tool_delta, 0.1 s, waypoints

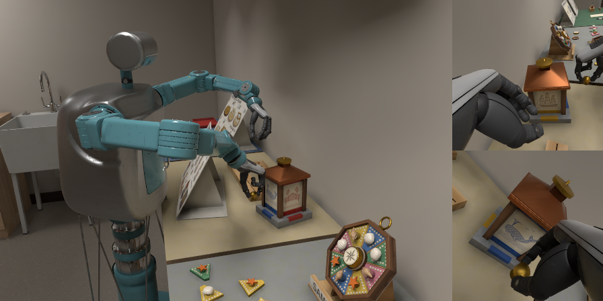R 73 518 1085, 0 100 0, 95 0 33, 9, tips 15 30 124, 16 64 125, 6 45 63. L 106 396 1357, -30 87 -39, -79 0 61, 15, tips 15 -32 124, 21 -62 125, 4 -62 125. Base. Camera 648, -1 32 95, 100 4 0

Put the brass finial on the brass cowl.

R486512453500500525491t501510497i501491497m500500500 L500499500500500500501t500501500i500500500 B499500500
